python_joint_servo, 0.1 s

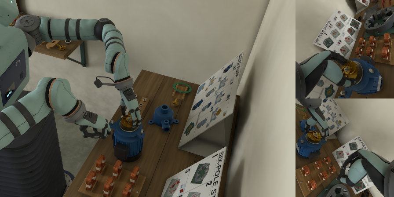R joints 99 88 -65 121 111 -88 78, 481 -241 266, 0 -1 -100, 99 13 0, 4, tips 14 26 90, 16 48 91, 5 38 54. L joints 98 33 -67 87 96 -78 55, 546 -64 183, 0 2 -100, -73 69 1, 54, tips 13 -7 104, 20 -74 105, 6 -73 105. Torso joints 227. Base. Camera 654 -786 938, -5 74 -67, 99 14 8
right.servo_j([1.731, 1.538, -1.135, 2.108, 1.942, -1.545, 1.359])
right.gripper.move(0.004)
right.move_thumb(0.014, 0.026, 0.090)
right.move_index(0.016, 0.048, 0.091)
right.move_middle(0.005, 0.038, 0.054)
left.servo_j([1.712, 0.585, -1.163, 1.510, 1.680, -1.366, 0.967])
left.gripper.move(0.054)
left.move_thumb(0.013, -0.007, 0.104)
left.move_index(0.020, -0.074, 0.105)
left.move_middle(0.006, -0.073, 0.105)
torso.move(0.227)
base.move(0.000, 0.000, 0.000)

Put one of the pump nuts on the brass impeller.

right.gripper.move(0.000)
right.move_thumb(0.015, 0.030, 0.089)
right.move_index(0.016, 0.044, 0.089)
left.servo_j([1.712, 0.585, -1.163, 1.510, 1.680, -1.367, 0.966])
left.gripper.move(0.056)
left.move_thumb(0.013, -0.005, 0.104)
left.move_index(0.020, -0.076, 0.105)
left.move_middle(0.006, -0.075, 0.105)
